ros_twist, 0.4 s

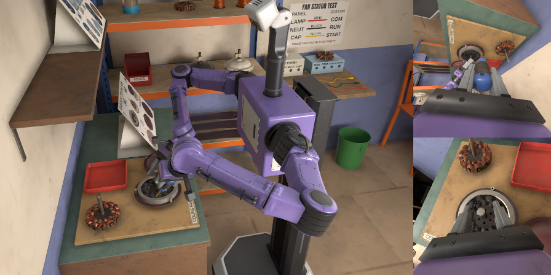R 496 -19 105, 61 26 -75, 39 -92 0, 49. L 465 237 288, 25 -53 -81, 97 14 21, 33. Base. Camera 510 1072 988, -17 -82 -55, -98 21 -1

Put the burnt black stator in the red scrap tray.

right_twist: {linear: {x: 0.008, y: 0.002, z: -0.009}, angular: {x: 0.00, y: 0.00, z: 0.00}}
right_gripper: {position: 0.049}
left_twist: {linear: {x: 0.000, y: 0.000, z: 0.000}, angular: {x: 0.00, y: 0.00, z: 0.00}}
left_gripper: {position: 0.000}
cmd_vel: {linear: {x: 0.000, y: 0.000}, angular: {z: 0.000}}
